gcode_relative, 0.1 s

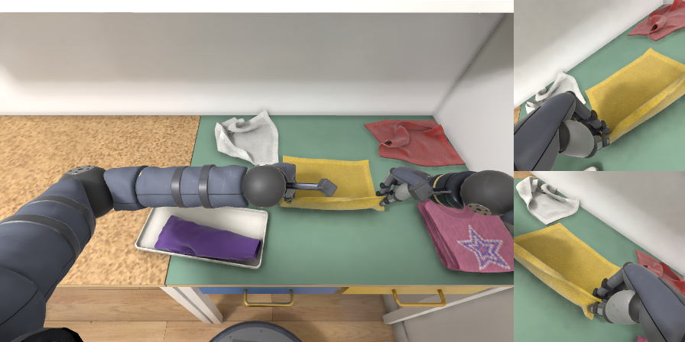R 473 -277 878, -2 19 -98, 98 20 2, 0, tips 15 42 125, 23 53 126, 4 52 126, -13 47 121, -28 49 109. L 464 -46 878, 1 -19 -98, -100 8 -3, 0, tips 15 -37 125, 22 -50 125, 4 -50 126, -12 -47 121, -28 -49 109. Base. Head 5 52. Camera 126 6 1402, 61 5 -79, 9 -100 0

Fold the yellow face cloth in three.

T1 G91 G1 X3.5 Y0.0 Z-0.5 A-0.6 B0.6 C-0.5 S0.0
T2 G91 G1 X6.2 Y0.4 Z-1.6 A0.9 B0.8 C-0.3 S0.0
